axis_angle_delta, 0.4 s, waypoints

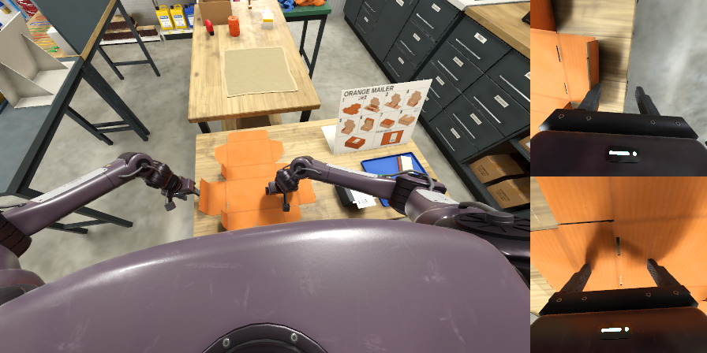R 408 -121 17, 22 0 -97, 1 100 0, 104. L 428 260 47, 1 -17 -99, 2 98 -17, 62. Base. Head -9 63. Camera 116 -8 762, 45 -7 -89, -15 -99 0

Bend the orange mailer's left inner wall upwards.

right position: -0.1 -0.1 -1.3; rotation: -0.47 0.86 0.18 0.8; gripper: 10.4
left position: -0.3 4.8 -0.1; rotation: 1.00 0.05 0.00 11.6; gripper: 6.2
base: 0.0 0.0 0.0
head: -0.7 -0.2
